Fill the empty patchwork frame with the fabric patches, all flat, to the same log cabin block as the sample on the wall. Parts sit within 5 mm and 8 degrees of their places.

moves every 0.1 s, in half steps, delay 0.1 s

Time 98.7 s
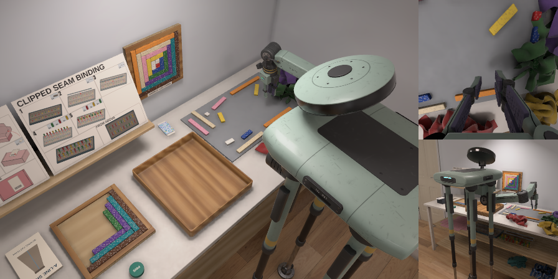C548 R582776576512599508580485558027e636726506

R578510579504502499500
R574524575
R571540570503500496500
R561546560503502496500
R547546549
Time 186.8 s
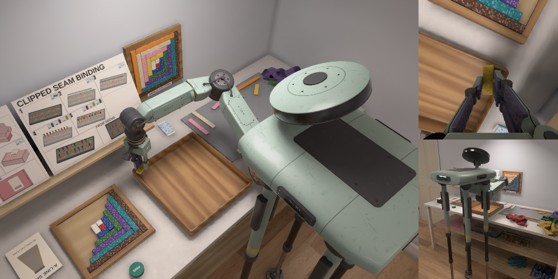C548 R437774458501600500410501544020e512714507

R426500413500518502500
R426500415500518502500
R423502417500518502500
R425506417500518502500
R427516418500518502500
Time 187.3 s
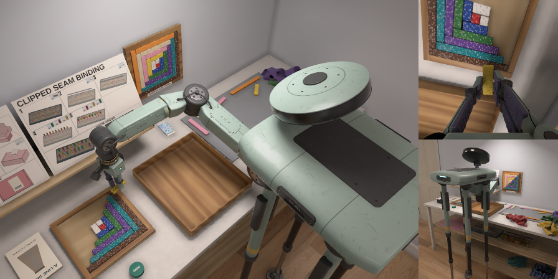C548 R417774435501600500419501559020e489716488

R430536422500518502500
R438554432502516502500
R453558450502514502500
R466550465499512504500
R479534481499508504500
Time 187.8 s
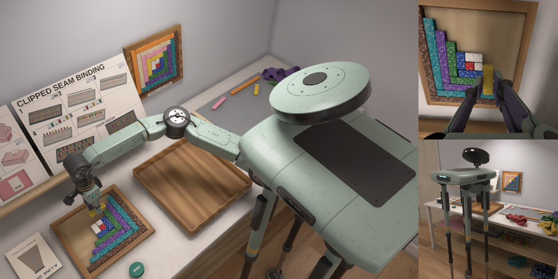C548 R401784415501600500429501570020e474724466

R491518494500504502500
hold
hold
hold
hold
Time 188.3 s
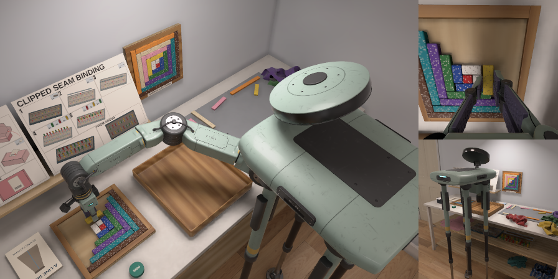C548 R398789412500600500432500573020e473727463

hold
R496506501
R492514500
R494516499
R500512500
R512508500
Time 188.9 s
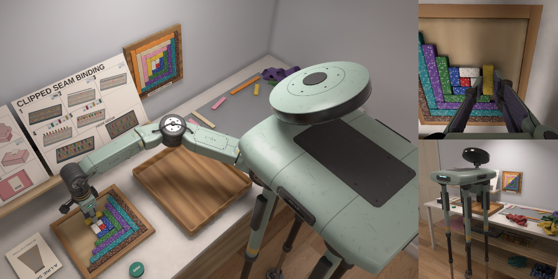C548 R397791412500600500432500573020e472728462

R518506500
R513502499
R504500501
hold
hold
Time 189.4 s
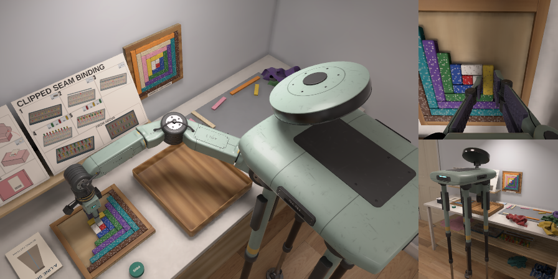C548 R399792412500600500432500573020e473728465

R500500500500500500510
R500500500500500500508
hold
hold
R500498500
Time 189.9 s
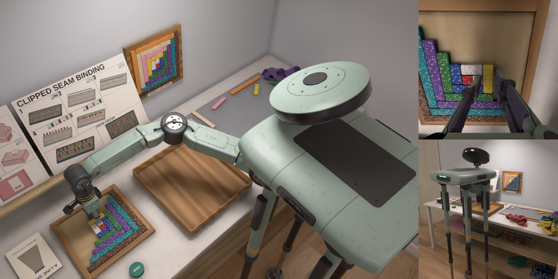C548 R399792412500600500432500573029e473728465

R500484500
R502468502
R513458515
R530452533500496500500
R546448554500494500500
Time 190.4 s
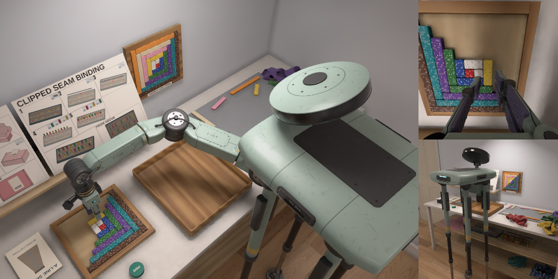C548 R401785414500600500432500573029e474725466

R558448567500492500500
R566466575500492498500
R573482582500492498500
R574494585500492498500
R574498585498492498500
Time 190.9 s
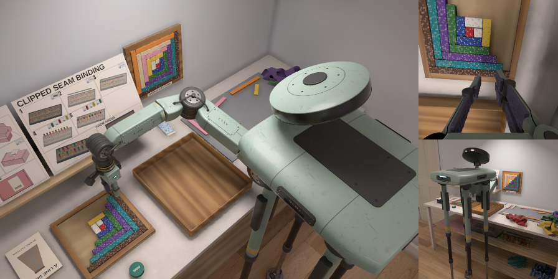C548 R418776434499600500427499568029e488716487

R574500585498492498500
R573502582500492498500
R576502585500492498500
R574500585500492498500
R572500584500494498500
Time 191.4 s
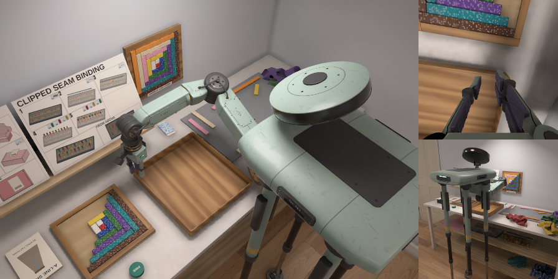C548 R438776456499600500422499562029e510715507

R573502582501494496500
R574502585500492498500
R573500582498492498500
R572500584498492498500
R574500587500492498500
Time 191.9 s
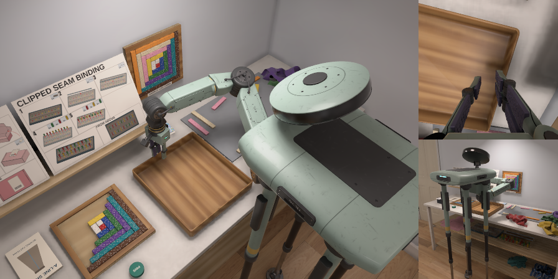C548 R458776479500600500418500557029e536716518

R574500585502492498500
R575500583500492498500
R573502582500492498500
R574502587500492498500
R574500585500492500500
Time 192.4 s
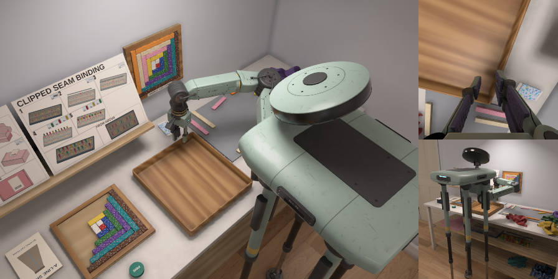C548 R478776502500600500414500551029e563720522

R573500582500494500500
R572500584500494498500
R572500584500492498500
R571500582502492498500
R573500582502492498500
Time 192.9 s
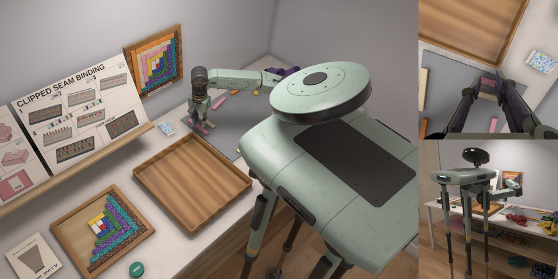C548 R497776525500600499410500544029e585725518

R571500582500492500500
R571500582500494500500
R573500582502494498500
R575500583502492498500
R572500584500492500500
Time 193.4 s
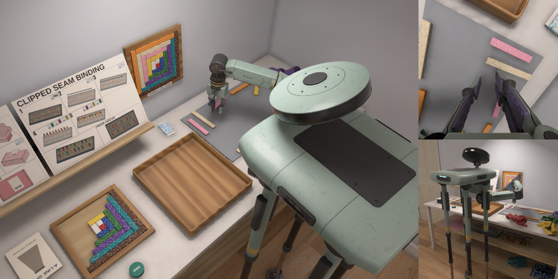C548 R517776547500600500408500538029e599729513

R572500584500492500500
R572500584502492498500
R575500583502492498500
R573500582502492498500
R571500582502494498500
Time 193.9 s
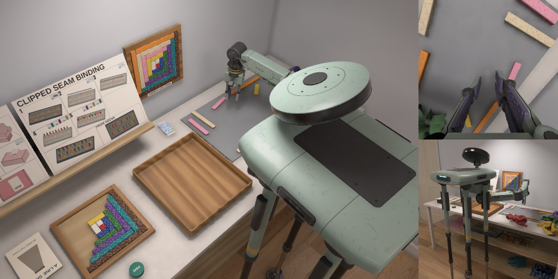C548 R537776570500600499405500531029e603730511

R571500584502494500500
R571500584502492500500
R572504584502492498500
R571510584502492498500
R565528579502492498500
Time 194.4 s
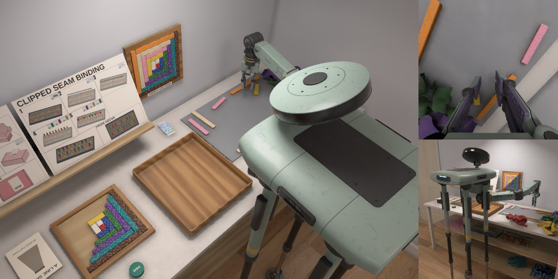C548 R557777592500600499403500524029e599731513

R560546574502492498500
R545552558502494498500
R532544541502496498500
R517528526502496498500
R505514513
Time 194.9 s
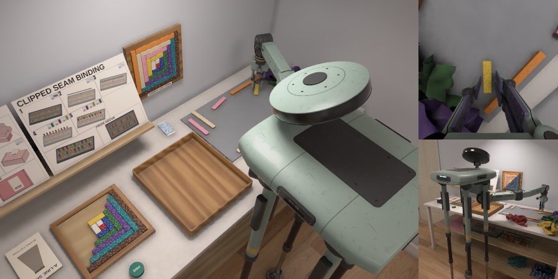C548 R570787607500600499402500519029e588735519

hold
R498502502
hold
hold
hold
hold
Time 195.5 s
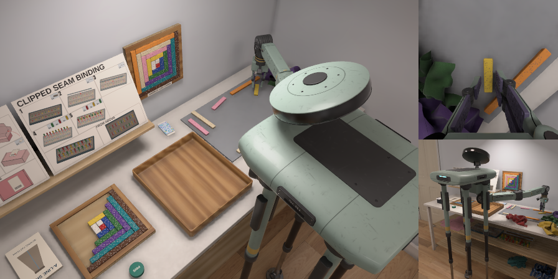C548 R570789608500600500402500518029e586736520

R502518502
R501534504500498500500
R500536502
R498524500
R500512500
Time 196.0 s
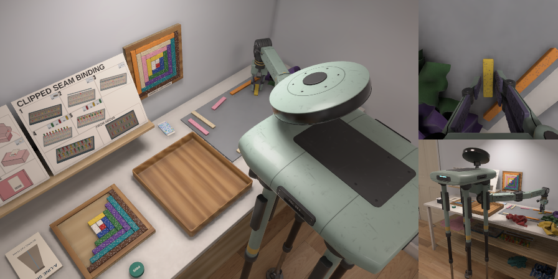C548 R570795609500600500401501517029e586739520

hold
hold
R500500500502500500482
hold
hold
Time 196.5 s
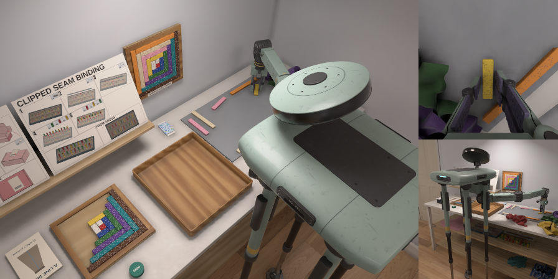C548 R570796609500600501401500517028e587740520

hold
hold
hold
hold
hold
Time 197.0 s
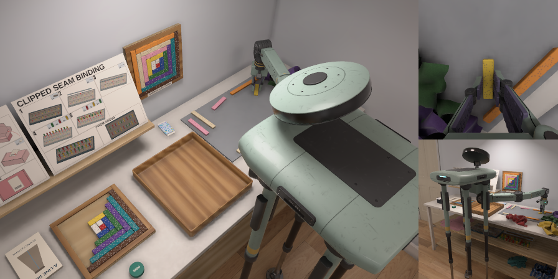C548 R571796609500600501401500517021e587740520

hold
hold
R500478500
R498456498
R487444485500498500500
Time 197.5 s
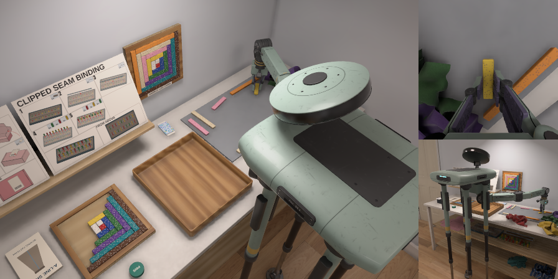C548 R571793609500600501401500517020e587739520

R475444470498494500500
R461438453498492500500
R449436439498490502500
R438450426500490502500
R431470416498490502500
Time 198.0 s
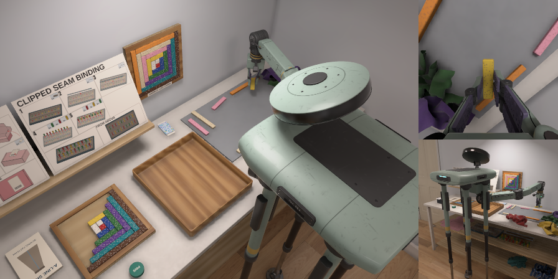C548 R561776597501600501401500511020e595731516

R430488414498490502500e532502484
R426498413498488502500e525506487
R426502415498490502500e516504491
R426500413498490502500
R428500414498490502500e503480495
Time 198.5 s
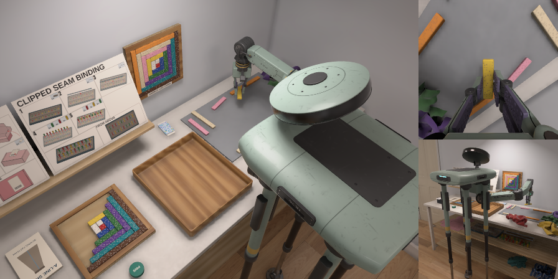C548 R542774574500600501400500501020e604730511

R426500411498490502500e497468495
R424500411498490500500
R426502413498488502500
R424502413498488502500
R426500413498490502500
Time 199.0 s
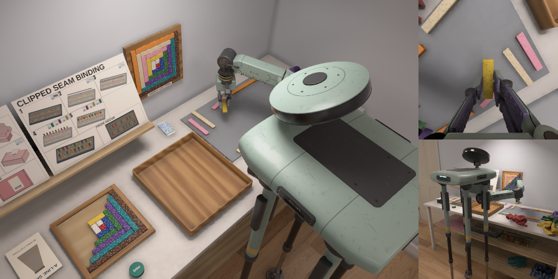C548 R522774551500600501400500491020e603725510

R426500413498490500500
R426500413498490500500
R424500413498490502500
R426500413500490502500
R428500414500488500500
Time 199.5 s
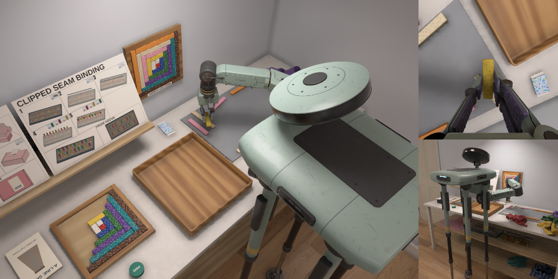C548 R502774527500600500402500482020e593722515

R429500416498488500500
R428500416498490502500
R428500414500490502500
R428500414500490502500e413500517
R428500414500490502500e407504514
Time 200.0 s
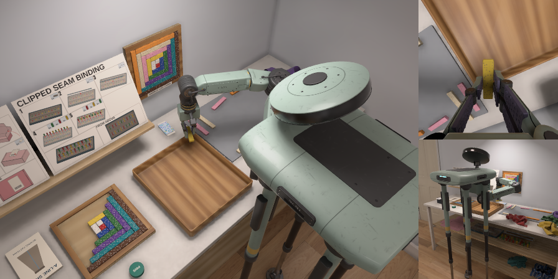C548 R483774504501600501404501472020e573719520

R428500414498490502500
R426500413498490500500
R428500416500490500500
R426500413500488502500
R429500416500490502500
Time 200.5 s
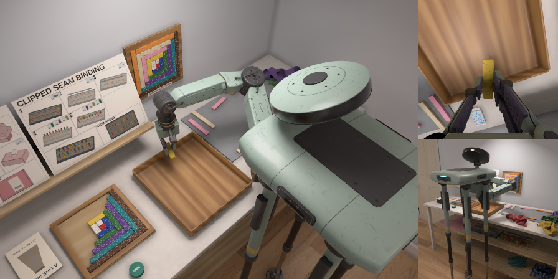C548 R463774480501600500407501463020e546717521

R428500414500490502500
R426500413500490502500
R428500414500490502500
R428498414500490502500
R426500413500488502500
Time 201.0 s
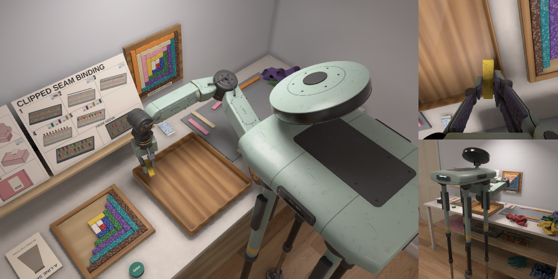C548 R444774457500600500411501454020e519716512

R426500413500488502500
R429500416500490502500
R428500414500490502500
R428500414500490502500
R426500413500490502500
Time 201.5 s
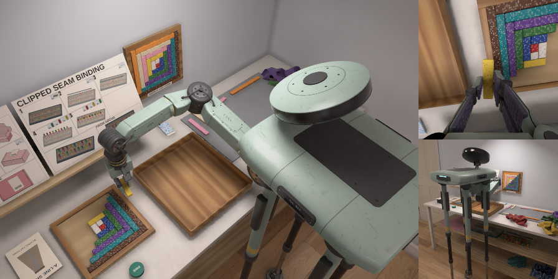C548 R424774433501600500416501446020e494717494

R426500415500488502500
R426506415500488502500
R429516418500490502500
R434538423500490502500
R439554430500490502500
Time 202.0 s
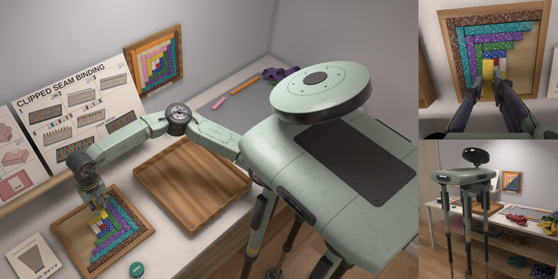C548 R405776410501600500422501437020e476721469

R452560447500492502500
R466550465502492502500
R481532482
R491516494500498502500
hold
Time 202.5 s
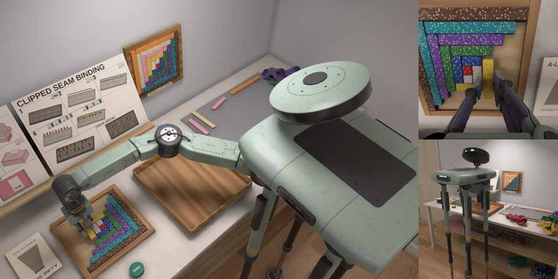C548 R396788399501600501426501432020e469729451

R500502502
hold
hold
R500508500
R500516500
R500516500
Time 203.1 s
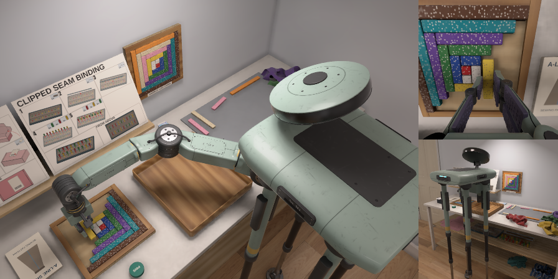C548 R395789399500600500426500432020e469730451

R502514500
R506508501
R510504500
R508502500
hold
